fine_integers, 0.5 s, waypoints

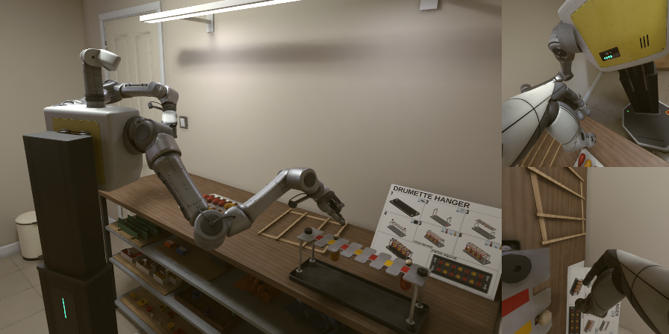R 285 -864 199, -2 -73 -68, 98 10 -14, 17, tips 15 28 135, 16 74 135, 6 47 80, -11 43 71. L 373 -67 388, 0 0 -100, 79 61 0, 35, tips 14 -25 134, 25 -77 136, 7 -76 135, -11 -44 71. Base. Camera -832 -964 691, 89 36 -27, 38 -92 2
28535,-86449,19911,16153,19030,-8514,1670,1475,2762,13452,1626,7367,13522,635,4738,8021,-1064,4327,7088,37332,-6709,38812,-13844,-28191,-4,3493,1435,-2500,13425,2523,-7655,13584,666,-7572,13499,-1064,-4359,7104,0,0,0

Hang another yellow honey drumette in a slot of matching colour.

39295,-69995,18837,11669,24158,-4885,1677,1456,2756,13452,1603,7335,13514,618,4755,8049,-1066,4326,7098,37343,-6734,38809,-13847,-28196,14,3493,1387,-2516,13421,2521,-7658,13582,668,-7575,13496,-1064,-4339,7027,2,0,2
